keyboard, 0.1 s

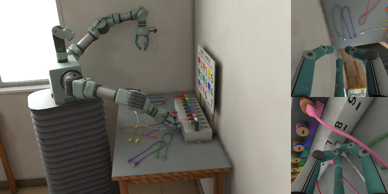R 124 859 1562, 79 61 4, -61 79 -1, 3, tips 0 -1 143, 14 4 145, -13 4 145. L -46 496 2043, 0 100 0, 37 0 -93, 30, tips 0 23 147, 20 -11 147, -20 -11 147. Camera 902, -3 39 92, 100 7 0

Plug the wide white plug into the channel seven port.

R> d2 x3
